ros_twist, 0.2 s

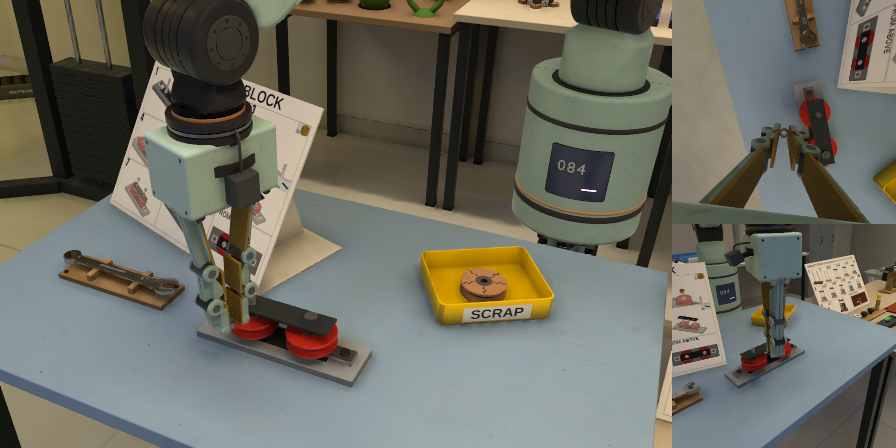R 975 -327 109, 1 0 -100, -93 36 -1, 16. Camera 1529 75 635, -78 -36 -52, -42 91 0

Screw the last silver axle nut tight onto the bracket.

twist: {linear: {x: -0.064, y: -0.012, z: 0.028}, angular: {x: 0.02, y: 0.02, z: 1.49}}
gripper: {position: 0.010}
